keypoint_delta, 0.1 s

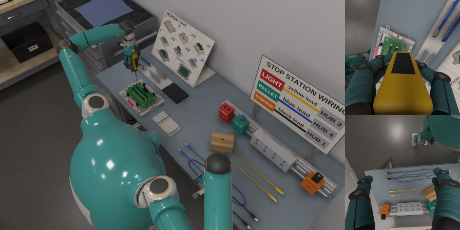R 97 913 331, 1 100 1, -61 0 79, 126, tips 0 -75 146, 12 74 147, -12 74 147. L -257 1020 1118, 0 100 -2, 50 2 86, 35, tips 0 27 145, 12 -26 146, -12 -25 146. Base. Camera 1206, -3 80 60, 100 4 0

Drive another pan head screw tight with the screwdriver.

R500500500500501500500501500i500500500m500500500 L500502499493500488508501514t500470488i500525491m500526491 B500500500
